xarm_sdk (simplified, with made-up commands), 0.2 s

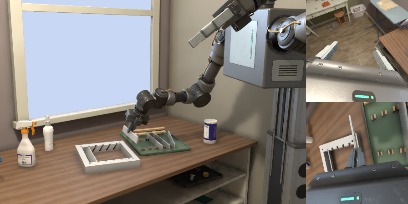R 502 -446 113, 30 -45 -84, -95 -15 -26, 5. L 474 496 609, 79 7 -61, -9 -97 -23, 110. Base. Camera 742 1266 630, -20 -96 -21, -98 20 1
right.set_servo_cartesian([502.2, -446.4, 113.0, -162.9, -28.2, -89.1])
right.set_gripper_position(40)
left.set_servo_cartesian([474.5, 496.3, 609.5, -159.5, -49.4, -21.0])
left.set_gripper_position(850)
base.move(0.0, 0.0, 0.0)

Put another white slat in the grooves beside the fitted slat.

right.set_servo_cartesian([549.0, -417.7, 112.0, -154.9, -25.9, -92.2])
right.set_gripper_position(1)
left.set_servo_cartesian([474.1, 496.6, 609.5, -159.5, -49.4, -21.0])
base.move(-0.1, 0.0, 0.0)
